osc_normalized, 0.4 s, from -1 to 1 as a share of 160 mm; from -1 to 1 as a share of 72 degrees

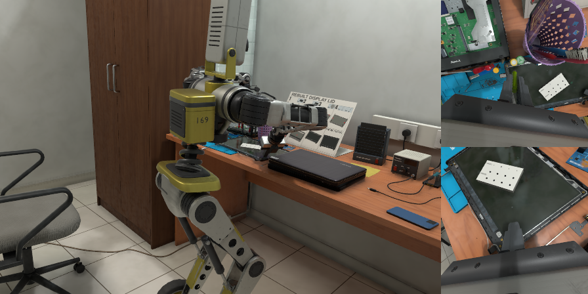R 427 200 772, 13 63 -77, 98 -21 -1, 0. L 512 507 892, 15 -3 -99, -18 -98 1, 10. Base. Camera -632 -1185 1320, 48 83 -29, 87 -49 4

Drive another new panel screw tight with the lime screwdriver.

[0.000, 0.000, 0.000, 0.000, 0.000, 0.000, 1.00, -0.002, -0.001, -0.123, 0.000, -0.001, 0.007, 1.00, 0.000, 0.000, 0.000]
